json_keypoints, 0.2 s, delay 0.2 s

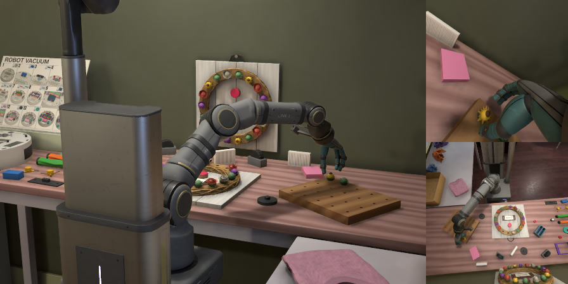R 629 -260 841, 0 0 -100, 87 -49 0, 49, tips 13 8 105, 20 70 105, 6 70 105. Base. Camera -1119 -681 1381, 88 41 -25, 43 -90 0
{"arm": {"points": [629.1, -259.3, 961.2, 599.0, -242.9, 841.1, 659.2, -276.6, 841.3], "thumb": [12.6, 8.3, 104.6], "index": [19.8, 70.1, 105.4], "middle": [5.5, 69.8, 105.2]}, "base": [0.0, 0.0, 0.000]}

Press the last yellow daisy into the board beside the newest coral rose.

{"arm": {"points": [628.8, -258.6, 941.2, 604.8, -245.6, 821.2, 652.7, -272.5, 821.3], "thumb": [12.6, 16.1, 104.6], "index": [19.8, 62.7, 105.4], "middle": [5.5, 62.4, 105.2]}, "base": [-0.2, 0.0, 0.000]}
